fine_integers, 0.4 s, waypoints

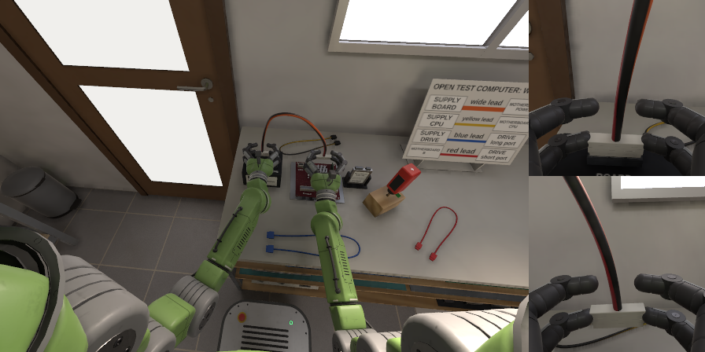R 625 -157 1020, 98 0 18, 0 -100 0, 31, tips 18 -23 130, 18 23 130, -18 32 132, -18 -31 131. L 669 65 982, 99 2 -10, 2 -100 2, 31, tips 18 23 131, 18 -24 130, -18 -32 132, -18 31 131. Base. Camera 105 6 1587, 58 5 -81, 9 -100 0
62530,-15689,102029,20120,1,24094,3080,1842,-2346,13016,1842,2334,13040,-1842,3168,13204,-1842,-3110,13128,66892,6549,98177,23304,407,21021,3105,1842,2340,13087,1842,-2365,13025,-1842,-3168,13200,-1842,3102,13108,0,0,0

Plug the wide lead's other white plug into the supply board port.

62524,-15681,102049,20128,-10,24104,3083,1842,-2342,13015,1842,2361,13032,-1842,-305,11335,-1842,330,11234,66850,6574,97489,23344,417,20982,3099,1842,2363,13130,1842,-2357,13033,-1842,350,11327,-1842,-353,11317,1,-1,1
